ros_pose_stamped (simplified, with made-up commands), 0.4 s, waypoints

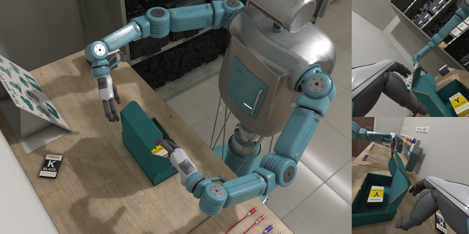R 622 -147 188, -20 25 -95, 53 84 11, 78, tips 15 0 124, 21 93 125, 4 93 125. L 578 144 231, 9 -74 -67, -14 66 -74, 90, tips 15 6 124, 21 -99 125, 4 -99 125. Base. Camera 916 645 1169, -37 -52 -77, -85 53 5
right_pose: {position: {x: 0.6225, y: -0.1473, z: 0.1883}, orientation: {x: -0.265, y: -0.950, z: -0.094, w: 0.133}}
right_gripper: {position: 0.0783}
right_thumb: {thumb_x: 0.0155, thumb_y: 0.0000, thumb_z: 0.1240}
right_index: {index_x: 0.0207, index_y: 0.0930, index_z: 0.1250}
right_middle: {middle_x: 0.0042, middle_y: 0.0935, middle_z: 0.1253}
left_pose: {position: {x: 0.5784, y: 0.1435, z: 0.2314}, orientation: {x: -0.082, y: 0.910, z: -0.407, w: 0.012}}
left_gripper: {position: 0.0902}
left_thumb: {thumb_x: 0.0148, thumb_y: 0.0061, thumb_z: 0.1244}
left_index: {index_x: 0.0213, index_y: -0.0991, index_z: 0.1254}
left_middle: {middle_x: 0.0044, middle_y: -0.0991, middle_z: 0.1253}
base: {forward: 0.0000, left: 0.0000, turn_left: 0.000}

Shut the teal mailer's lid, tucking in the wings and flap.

right_pose: {position: {x: 0.6185, y: -0.1066, z: 0.1880}, orientation: {x: -0.244, y: -0.957, z: -0.087, w: 0.127}}
right_index: {index_x: 0.0207, index_y: 0.0929, index_z: 0.1250}
right_middle: {middle_x: 0.0042, middle_y: 0.0927, middle_z: 0.1252}
left_pose: {position: {x: 0.5805, y: 0.1021, z: 0.2300}, orientation: {x: -0.070, y: 0.918, z: -0.391, w: 0.012}}
left_gripper: {position: 0.0907}
left_thumb: {thumb_x: 0.0149, thumb_y: 0.0060, thumb_z: 0.1244}
left_index: {index_x: 0.0214, index_y: -0.0993, index_z: 0.1253}
left_middle: {middle_x: 0.0045, middle_y: -0.0998, middle_z: 0.1252}
base: {forward: 0.0001, left: -0.0001, turn_left: 0.000}
